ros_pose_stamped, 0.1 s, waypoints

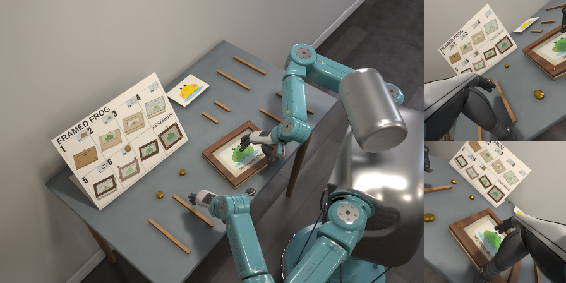R 433 27 90, 2 8 -100, 98 -19 0, 96, tips 15 -12 123, 24 105 125, 6 106 126. L 485 289 93, -1 -8 -100, -98 19 0, 96, tips 15 12 123, 24 -106 124, 7 -106 125. Base. Camera 216 801 1234, 27 -53 -80, -90 -44 -1
right_pose: {position: {x: 0.4329, y: 0.0267, z: 0.0899}, orientation: {x: -0.772, y: -0.635, z: -0.032, w: 0.025}}
right_gripper: {position: 0.0960}
right_thumb: {thumb_x: 0.0150, thumb_y: -0.0122, thumb_z: 0.1230}
right_index: {index_x: 0.0237, index_y: 0.1049, index_z: 0.1246}
right_middle: {middle_x: 0.0062, middle_y: 0.1060, middle_z: 0.1255}
left_pose: {position: {x: 0.4850, y: 0.2894, z: 0.0926}, orientation: {x: 0.636, y: -0.771, z: 0.026, w: 0.029}}
left_gripper: {position: 0.0960}
left_thumb: {thumb_x: 0.0150, thumb_y: 0.0122, thumb_z: 0.1229}
left_index: {index_x: 0.0237, index_y: -0.1060, index_z: 0.1242}
left_middle: {middle_x: 0.0068, middle_y: -0.1061, middle_z: 0.1254}
base: {forward: 0.0000, left: 0.0000, turn_left: 0.000}

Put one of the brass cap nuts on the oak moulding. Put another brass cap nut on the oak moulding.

right_pose: {position: {x: 0.4330, y: 0.0263, z: 0.0900}, orientation: {x: -0.770, y: -0.637, z: -0.030, w: 0.026}}
right_thumb: {thumb_x: 0.0148, thumb_y: -0.0114, thumb_z: 0.1229}
right_index: {index_x: 0.0241, index_y: 0.1063, index_z: 0.1241}
right_middle: {middle_x: 0.0059, middle_y: 0.1068, middle_z: 0.1255}
left_pose: {position: {x: 0.4849, y: 0.2887, z: 0.0926}, orientation: {x: 0.638, y: -0.769, z: 0.027, w: 0.029}}
left_thumb: {thumb_x: 0.0155, thumb_y: 0.0111, thumb_z: 0.1229}
left_index: {index_x: 0.0229, index_y: -0.1056, index_z: 0.1242}
left_middle: {middle_x: 0.0068, middle_y: -0.1059, middle_z: 0.1252}
base: {forward: -0.0085, left: 0.0194, turn_left: 0.083}
